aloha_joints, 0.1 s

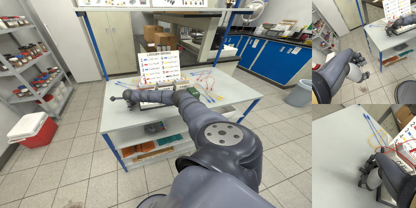R joints 62 44 -73 75 36 -69 74, 665 -350 -4, 0 0 -100, 82 -57 -1, 15, tips 17 26 107, 17 68 107, 7 43 74, -10 41 66, -22 39 59. L joints 80 60 -53 107 99 -77 23, 501 201 302, -17 -30 -94, -87 50 0, 26, tips 15 -26 124, 21 -67 125, 4 -67 125, -12 -68 122, -28 -70 109. Torso joints 712. Base. Head -46 42. Camera 108 -60 570, 52 -53 -67, -72 -70 0
[1.391, 1.054, -0.921, 1.868, 1.730, -1.351, 0.410, 0.27, 0.015, -0.026, 0.124, 0.021, -0.067, 0.125, 0.004, -0.067, 0.125, -0.012, -0.068, 0.122, -0.028, -0.070, 0.109, 1.088, 0.761, -1.277, 1.309, 0.634, -1.196, 1.285, 0.15, 0.017, 0.026, 0.107, 0.017, 0.068, 0.107, 0.007, 0.043, 0.074, -0.010, 0.041, 0.066, -0.022, 0.039, 0.059, 0.712, 0.000, 0.000, 0.000, -0.802, 0.734]

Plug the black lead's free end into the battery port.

[1.391, 1.053, -0.922, 1.867, 1.729, -1.352, 0.410, 0.27, 0.015, -0.027, 0.124, 0.021, -0.067, 0.126, 0.004, -0.067, 0.125, -0.012, -0.068, 0.122, -0.028, -0.070, 0.109, 1.082, 0.760, -1.278, 1.303, 0.631, -1.188, 1.286, 0.08, 0.018, 0.031, 0.107, 0.018, 0.063, 0.108, 0.007, 0.043, 0.074, -0.010, 0.041, 0.066, -0.021, 0.040, 0.059, 0.712, 0.000, 0.000, 0.000, -0.802, 0.734]
